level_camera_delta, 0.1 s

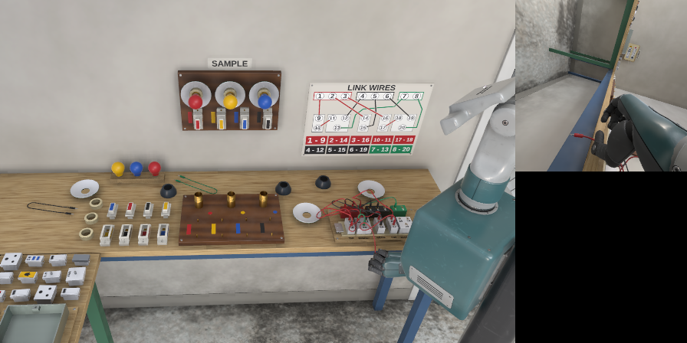R 406 1082 928, -37 43 82, -92 -5 -39, 7, tips 17 31 106, 18 64 108, 6 43 74, -10 40 66, -21 39 59. Base. Camera 1916, 2 63 78, 100 -3 0

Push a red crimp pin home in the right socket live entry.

R507511496513511491501t499499500i500500500m500500499r500500500l500500500 B500500500
